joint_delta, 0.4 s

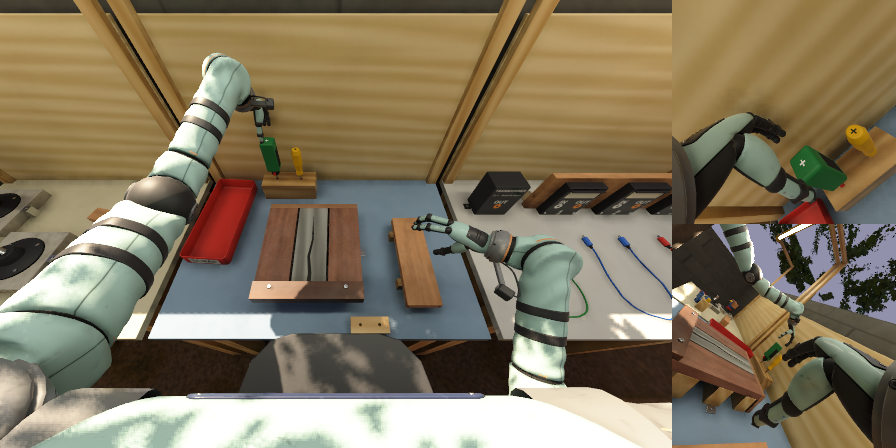R joints -4 14 19 125 113 -94 -25, 358 -210 1019, 34 54 -77, 41 65 64, 75, tips 13 -4 104, 18 83 105, 3 83 105. L joints 68 22 -14 51 51 -90 42, 696 210 1079, 0 0 -100, -100 0 0, 75, tips 13 4 104, 18 -83 105, 4 -83 105. Torso joints 336. Base. Head 0 52. Camera 89 -1 1456, 58 0 -81, 0 -100 0

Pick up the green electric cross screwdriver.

R500499499500499500499501t500500500i500500500m500500500 L464492487481474573472486t500492500i500508500m500507500 B500500500 E501499
